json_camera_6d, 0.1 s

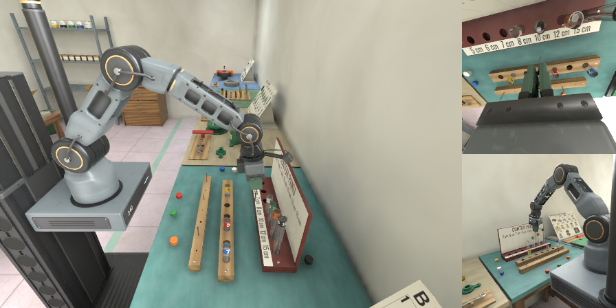R 78 95 682, 14 86 49, 1 50 -87, 6. Base. Camera 1388, 2 -87 -50
{"arm": {"position": [0.078, 0.095, 0.682], "rotation": [0.990, -0.127, -0.067, 0.006, 0.499, -0.867], "gripper": 0.006}, "base": [0.000, 0.000, 0.000]}

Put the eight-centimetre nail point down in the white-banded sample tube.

{"arm": {"position": [0.116, 0.074, 0.704], "rotation": [0.989, -0.131, -0.069, 0.006, 0.501, -0.865], "gripper": 0.004}, "base": [0.000, 0.000, 0.000]}
